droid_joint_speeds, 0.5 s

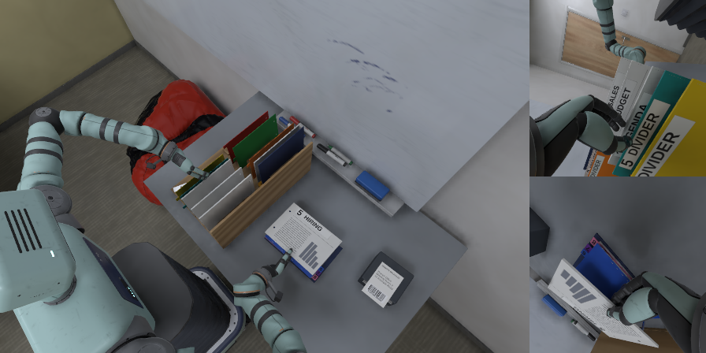R joints 60 58 -102 118 2 -80 -39, 480 -204 831, 99 11 12, 12 4 -99, 0, tips 12 33 104, 18 43 104, 4 45 105. L joints 51 82 -63 120 144 -20 -88, 439 162 946, 42 -36 -83, 1 92 -40, 17, tips 13 -24 105, 18 -51 104, 3 -56 105. Torso joints 252. Base. Camera 308 -381 1872, 26 37 -89, 73 -68 -8

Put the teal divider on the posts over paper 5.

[0.00, 0.00, 0.00, 0.00, 0.00, 0.00, 0.00, 1.00, 0.000, 0.000, 0.000, 0.000, 0.000, 0.000, 0.000, 0.000, 0.000, 0.00, 0.00, 0.00, 0.00, 0.00, 0.00, 0.00, 0.82, 0.000, 0.000, 0.000, 0.000, -0.008, 0.003, 0.000, 0.000, 0.000, 0.000, 0.000, 0.000, 0.000]
